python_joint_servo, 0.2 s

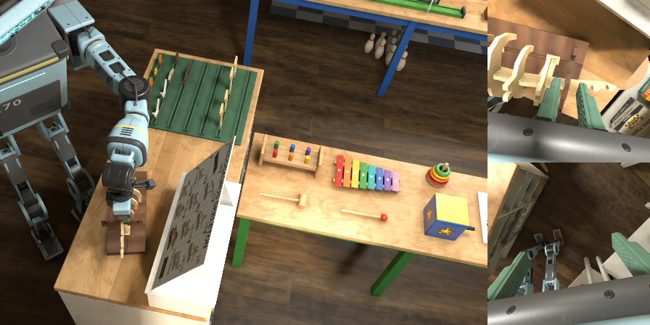R joints -3 131 33 104 127 -84 33, 434 -345 374, 0 0 -100, 0 -100 0, 110. L joints 111 8 -88 52 88 -93 102, 622 77 202, 1 1 -100, 85 -53 0, 22. Torso joints 455. Base. Camera 1369 -210 1567, -41 42 -81, 61 79 9
right.servo_j([-0.044, 2.293, 0.578, 1.822, 2.220, -1.465, 0.571])
right.gripper.move(0.110)
left.servo_j([1.946, 0.136, -1.534, 0.914, 1.543, -1.615, 1.787])
left.gripper.move(0.022)
torso.move(0.455)
base.move(0.000, 0.000, 0.000)

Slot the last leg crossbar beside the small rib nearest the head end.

right.servo_j([-0.046, 2.294, 0.579, 1.821, 2.220, -1.464, 0.571])
left.servo_j([1.990, 0.143, -1.520, 0.919, 1.566, -1.660, 1.787])
